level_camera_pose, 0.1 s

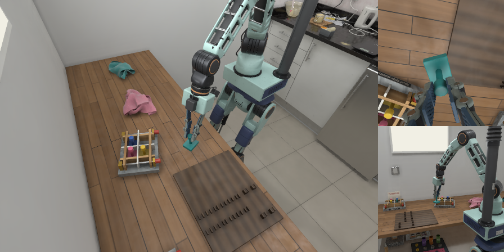R 17 580 509, -15 97 -20, 80 0 -60, 20. Camera 765, 1 72 69, 100 -2 0
R504645377485597480580500440020

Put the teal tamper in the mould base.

R491645382490597477590499457000
